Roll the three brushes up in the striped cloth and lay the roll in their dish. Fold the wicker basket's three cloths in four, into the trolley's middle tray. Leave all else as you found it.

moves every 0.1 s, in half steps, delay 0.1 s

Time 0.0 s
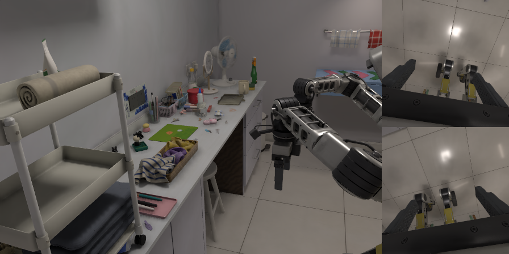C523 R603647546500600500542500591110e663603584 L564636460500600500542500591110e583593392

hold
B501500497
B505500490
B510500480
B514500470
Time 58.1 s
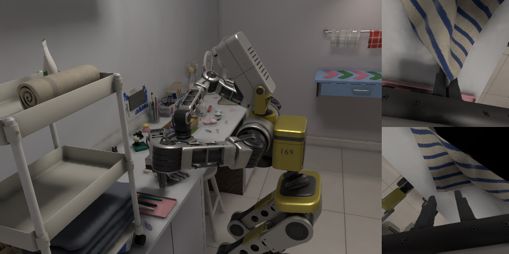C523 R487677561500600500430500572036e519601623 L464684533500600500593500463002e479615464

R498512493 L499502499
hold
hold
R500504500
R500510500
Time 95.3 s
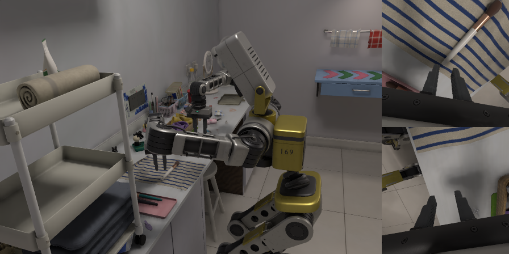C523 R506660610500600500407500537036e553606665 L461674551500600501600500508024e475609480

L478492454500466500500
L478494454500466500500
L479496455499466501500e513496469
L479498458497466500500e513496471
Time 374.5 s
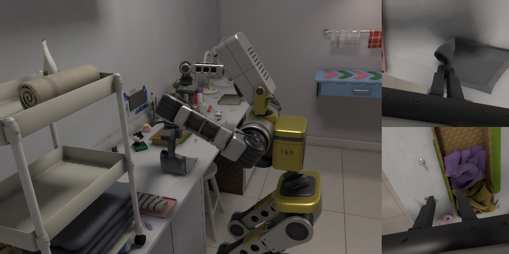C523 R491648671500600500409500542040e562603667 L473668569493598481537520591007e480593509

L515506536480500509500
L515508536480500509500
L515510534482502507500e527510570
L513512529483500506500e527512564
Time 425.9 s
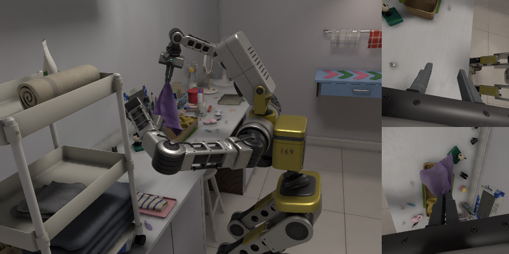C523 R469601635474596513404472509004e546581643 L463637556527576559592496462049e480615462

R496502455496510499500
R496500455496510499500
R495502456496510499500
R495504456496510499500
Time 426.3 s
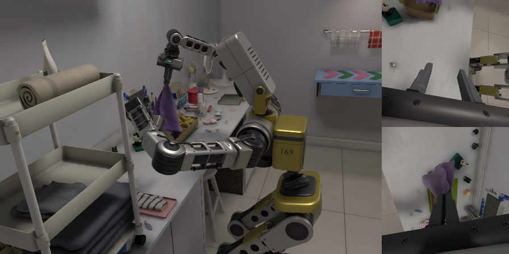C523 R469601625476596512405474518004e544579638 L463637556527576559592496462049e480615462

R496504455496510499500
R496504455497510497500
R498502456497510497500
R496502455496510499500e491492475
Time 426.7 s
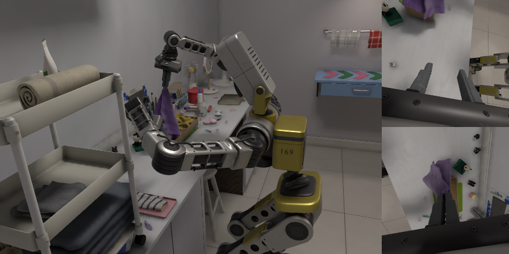C523 R468602615478597511406476526004e541579633 L463637556527576559592496462049e480615462

R496502455496510499500e492492473
R496502458496508499500e489496473
R496502466496506499500e490498479
R498502476497506500500
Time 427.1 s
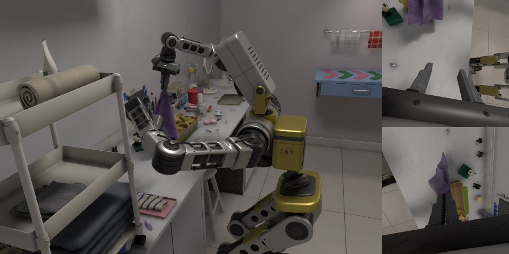C523 R467603605480597510408478533004e538578627 L463637556527576559592496462049e480615462

R498502487
hold
R500500500
hold
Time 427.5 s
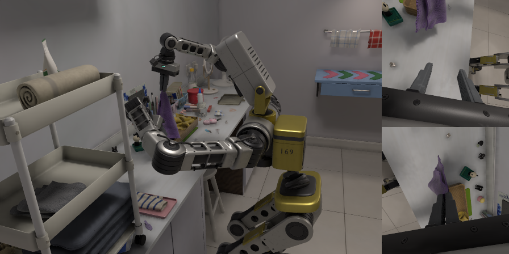C523 R466603602480598509409478536004e537577625 L463637556527576559592496462049e480615462

hold
hold
hold
hold
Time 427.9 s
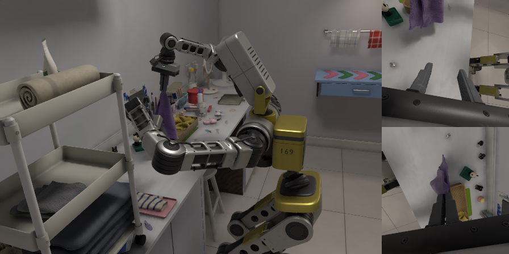C523 R467603602480598509409478536004e537577626 L463637556527576559592496462049e480615462

hold
hold
hold
hold
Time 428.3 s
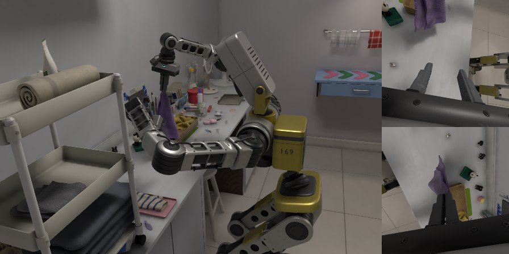C523 R467603602480598509409478536004e537577626 L463637556527576559592496462049e480615462

hold
hold
hold
hold
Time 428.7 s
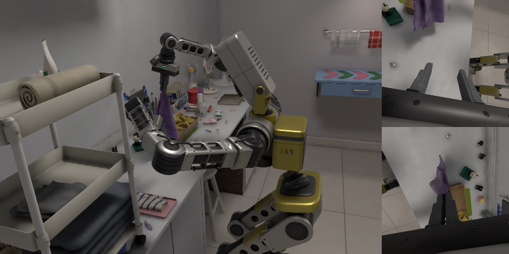C523 R467603602480598509409478536004e537577626 L463637556527576559592496462049e480615462

hold
hold
hold
hold
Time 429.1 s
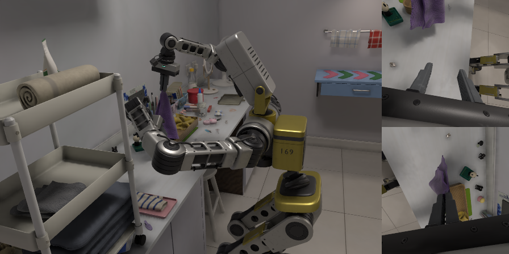C523 R467603602480598509409478536004e537577626 L463637556527576559592496462049e480615462

hold
hold
hold
hold
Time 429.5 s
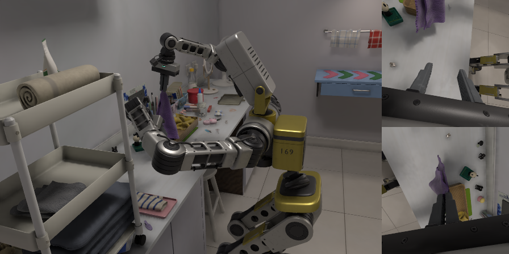C523 R467603602480598509409478536004e537577626 L463637556527576559592496462049e480615462

hold
hold
hold
hold
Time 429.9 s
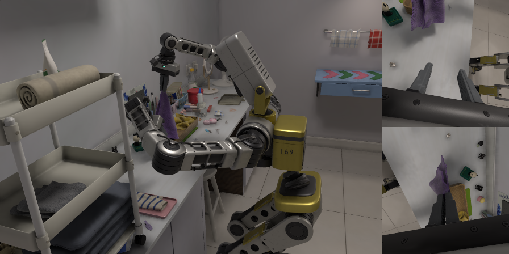C523 R467603602480598509409478536004e537577626 L463637556527576559592496462049e480615462

L495502509504502498500
L488504516510504496500
L482508524513508493500
L478510532517510491500
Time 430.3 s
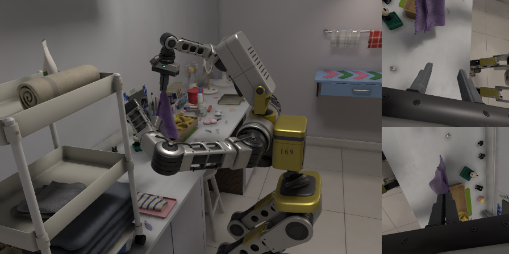C523 R467603602480598509409478536004e537577626 L462638558530573562591496460049e479616463

L475510535518510490500
L474510533518508490500
L475510535518508490500
L475510535520510491500
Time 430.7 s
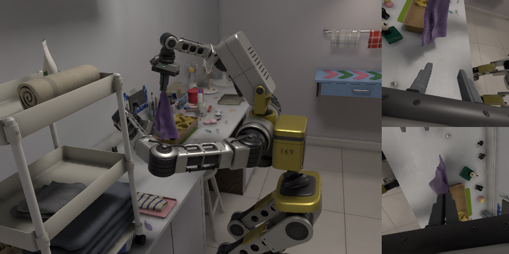C523 R467603602480598509409478536004e537577626 L456640566541561568588495452049e475621470

L475510535520510491500
L475508535520510491500
L477508533518510490500e484540554
L475508532518510490500e489546561
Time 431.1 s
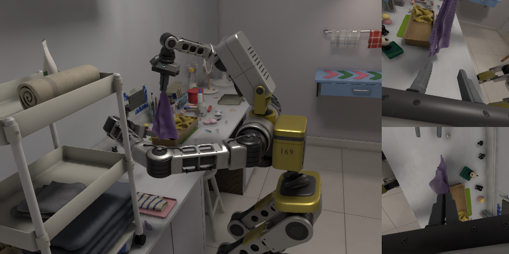C523 R467603602480598509409478536004e537577626 L451642574550547572583496444049e471627480

L475510535518510490500e494544567
L481512537518508490500e496536568
L492516540517508491500e500532564
L501516540515508493500e504530559
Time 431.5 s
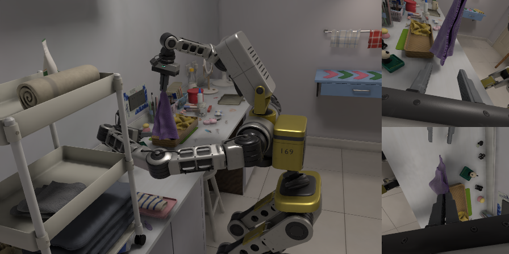C523 R467603602480598509409478536004e537577626 L446645581559532574579498438049e469637494

L506514534511506494500
L506510525508504497500
L502504513504502498500
L500502503
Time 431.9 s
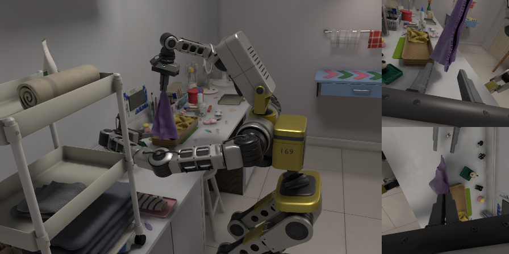C523 R467603602480598509409478536004e537577626 L447647588564524573576500434049e470641505

hold
hold
L504502504
L510502510
L514504514
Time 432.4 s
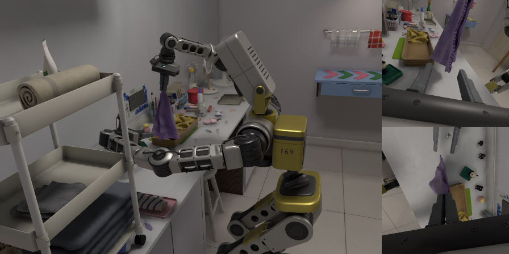C523 R467603602480598509409478536004e537577626 L448648588564524573576500434049e470642505

L519506518
L520508519
L517506519
L516504515
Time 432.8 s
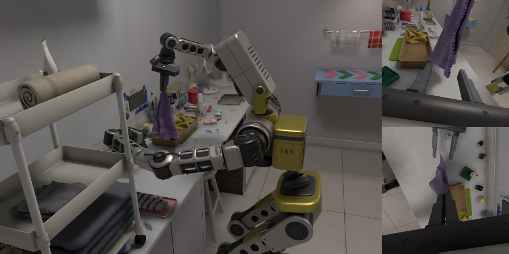C523 R467603602480598509409478536004e537577626 L451649592564524573576500434049e471644505

L512502511
L506502506
hold
hold
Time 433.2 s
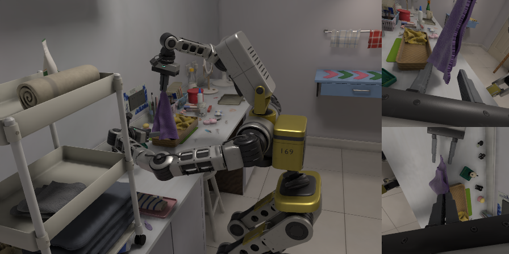C523 R467603602480598509409478536004e537577626 L454650595564524573576500435049e471645505

L499500499500498500479
hold
L500500500
hold
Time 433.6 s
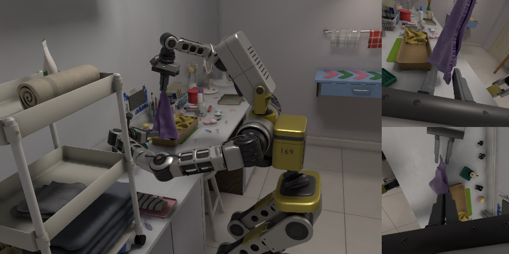C523 R467603602480598509409478536004e537577626 L454650595563524574576500435028e471645504

L500500500500500500472
hold
hold
hold
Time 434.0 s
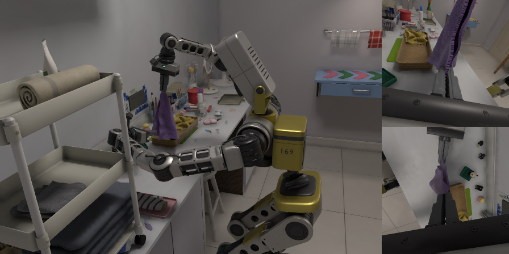C523 R467603602480598509409478536004e537577626 L454650595563524574576500435003e471645504

hold
hold
hold
hold
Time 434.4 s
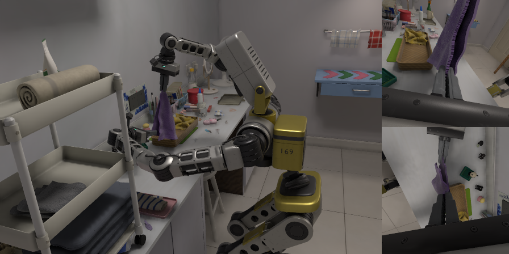C523 R467603602480598509409478536004e537577626 L454650595563524574576500435003e471645504

hold
hold
hold
L500500494496500502500
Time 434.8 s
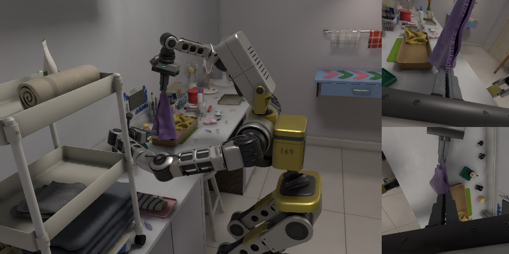C523 R467603602480598509409478536004e537577626 L454650595563524574576500435003e471645504

R503500500500500497500 L500500489493498504500
R507502498 L500498480487498507500
R508504497499500499500 L498496473483496509500
R508504500497500497500 L499496472482496510500e495472465
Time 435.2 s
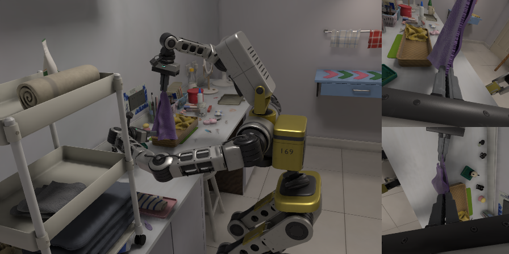C523 R467604601482598509409480536004e537577626 L454650592561530573577499436003e470644501

R507504498498500496500 L499496472483496512500
R507506498 L498494470483496512500
R508506500500500497500 L498494470482496510500
R509506503498500496500 L498494470482496510500
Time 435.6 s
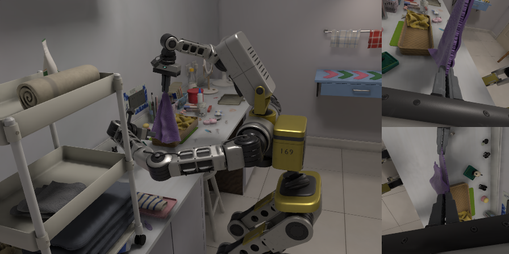C523 R469605601483598508408482536004e538578627 L454648586556544570579497439003e470638494

R507508501 L498492470483496509500
R508508500497502497500 L499490469483496509500
R510510501497502497500 L499490469482496510500
R507512501498500496500 L501490470482496510500
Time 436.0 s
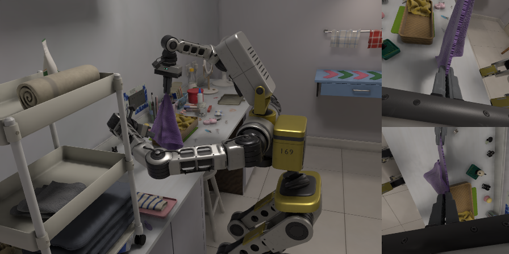C523 R471606601486599507408484537004e538578629 L453647579550557565581495442003e470633489

R507512501 L501490470482496510500
R507512501500500497500 L499488469483496512500
R507512501498500496500 L501486470483496512500
R506514500 L499486472482496510500
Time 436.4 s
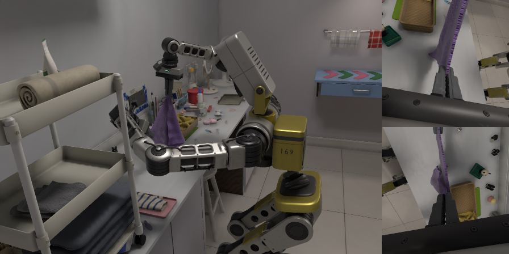C523 R472609602488599506408487537004e539579631 L453644572542570558584495445003e470628485

R506514500500500497500 L499486472482496510500e505466489
R506514500498500496500 L501486470482496510500
R506516500 L502484472482496510500
R506516500499500499500 L502484474482496510500
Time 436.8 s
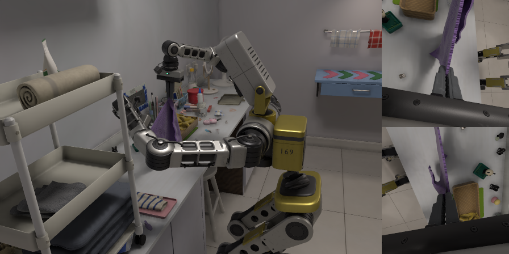C523 R474612601491599504407490537004e538580632 L453641566534580549586495449003e471621482

R506516497500502497500 L502484474482496510500
R504516496498502496500 L501484473482496510500
R504518496498500496500e501500501 L501484473482496510500
R504516496 L504484476482496510500
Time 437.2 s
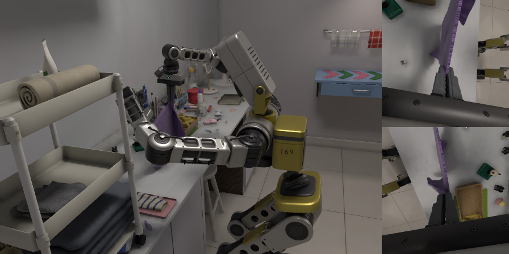C523 R475616600493600503408492537004e538581634 L454637560526588538588495452003e473616481

R504514496500500497500 L504484476483494512500
R504516496498500496500 L502484477483494512500
R503518494 L502484477482496510500
R503516494501502496500 L504484479482496510500
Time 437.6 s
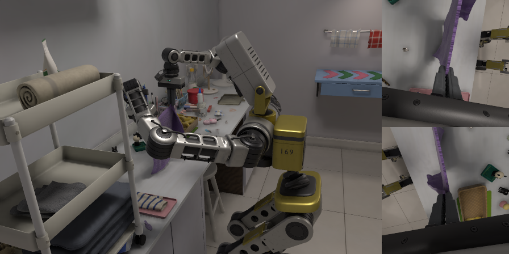C523 R475620599495600501407495537004e538582635 L455633555517595527590496456003e474611481

R504514493501502496500 L504486479482496510500
R503514491500500494500 L504486479482496510500e509472503
R501516493 L505486480482496510500e513464501
R503516491500500497500 L504486482482496510500e516462501
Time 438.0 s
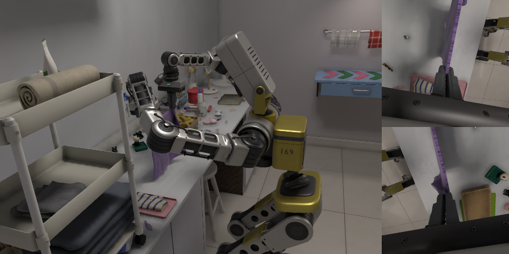C523 R476623596497600501407497537004e537583634 L456630551509598515591498459003e475605482

R504514493500502497500 L504488482482496510500e517462502
R503510494501502496500 L504490484486496509500e514468503
R501508496 L503492489489496506500e511478503
R500504500501500499500 L500496492e507488501
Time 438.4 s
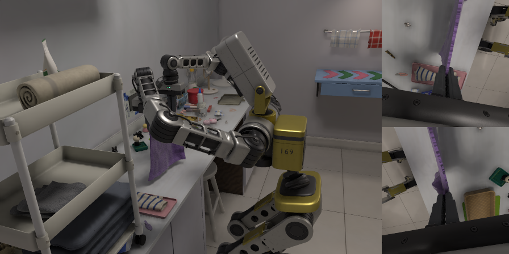C523 R476626594499600499407500537004e535584634 L457627548502600503592500462003e479598482

R502502504
hold
hold
hold
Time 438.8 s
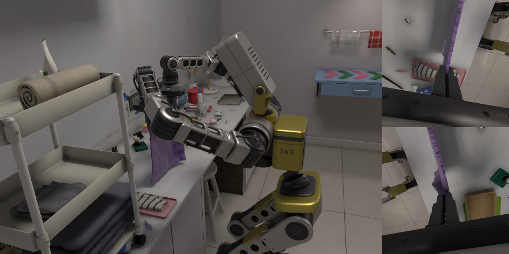C523 R476627593500600499407500537004e535584634 L457627547501600500593500463003e479596483

hold
hold
R509502503503494497500 L507500496
R517502500503486497500 L514500491e507490487
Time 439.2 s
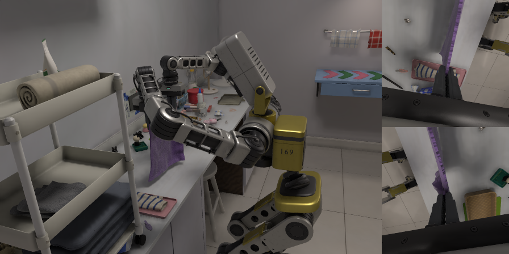C523 R476627593500600499407500537004e535584634 L457627547501600500593500463003e479596483

R525500494503480500500 L522500488e514482480
R531500491503474500500 L531500485e514486477
R535502492503470500500 L534500485
R535502492501470499500 L534500485
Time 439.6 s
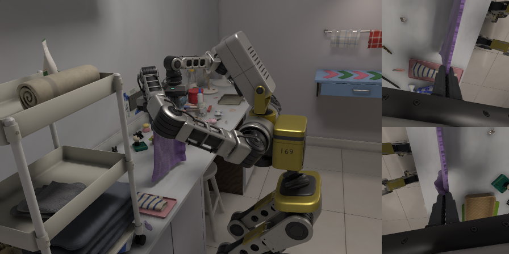C523 R481627592500600499403500523004e537584636 L462627545500600500593500463003e482594479

R535500489501470499500 L535500486
R535500489501468499500e513496507 L535500486
R535502489504468498500 L535500486
R535500489503470500500 L535500486
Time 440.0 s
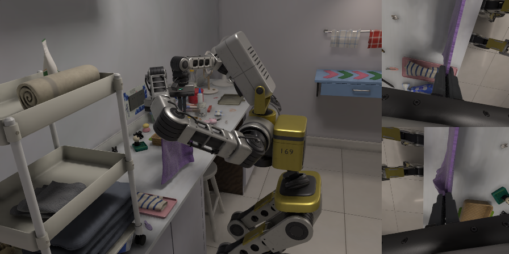C523 R488627589500600499400500500004e539584639 L470627542500600500593500463003e483594475

R534500488501470499500 L535500486
R534502488501470499500 L534500488
R535502486501470499500 L535500486e512492484
R536500488501470499500 L535500486499500501500
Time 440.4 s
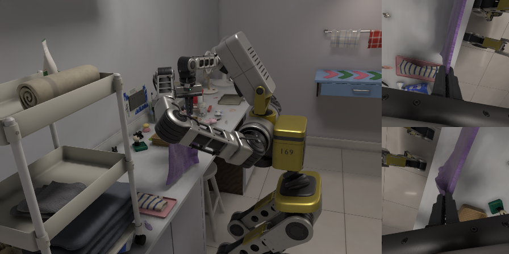C523 R496627586500600501403500477004e541584641 L477627539500600500593500463003e485594471

R535500486500470497500 L535500486
R531502488500470497500e506498506 L534500488
R525502491500476500500 L525500491
R518500493500484500500 L518500493
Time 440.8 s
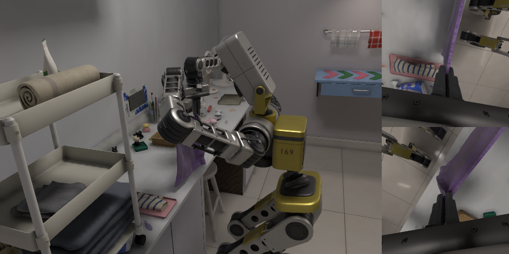C523 R503627583501600501411501455004e542584642 L484627536499600500593501463003e487593467

R510500496500492500500 L510500496
hold
hold
hold
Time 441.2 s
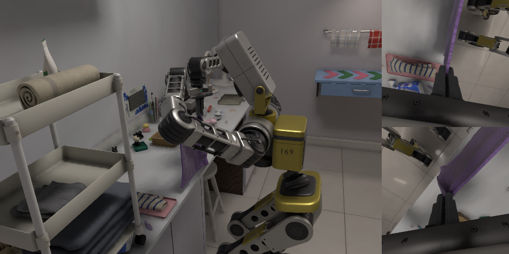C523 R506627582500600501414501449004e543584643 L487627535499600500593500463003e488593466

hold
hold
hold
hold
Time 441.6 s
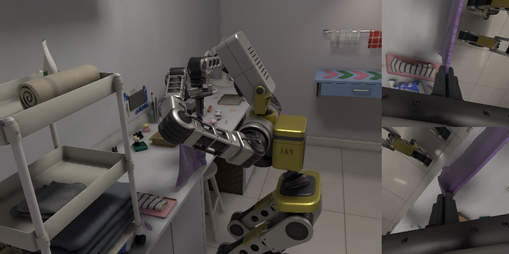C523 R506627582500600501414501449004e543584643 L487627535500600500593500463003e488593466

R499500499499498499500 L500502503500500497500
R499502499 L500504503
R494508500497500497500 L497508503498500496500
R493510502498500496500 L494510503498500496500
